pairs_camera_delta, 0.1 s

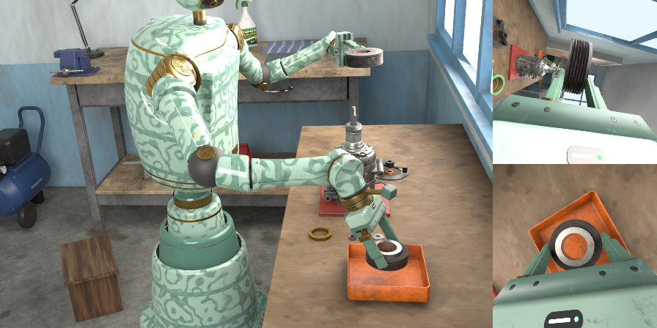R 309 191 1324, 50 85 14, -44 39 -81, 91. L 358 -360 1974, 23 34 -91, -8 -93 -37, 39. Base. Camera 797, -7 -91 -40

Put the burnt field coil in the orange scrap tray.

R: position x=+0 y=+29 z=+9 rotation rx=-0.1 ry=+0.1 rz=-0.1 grip=-13 | L: position x=-1 y=-2 z=-1 rotation rx=-1.4 ry=+0.3 rz=-0.4 grip=-10 | base forward=+0 left=+0 turn_left=+0.0
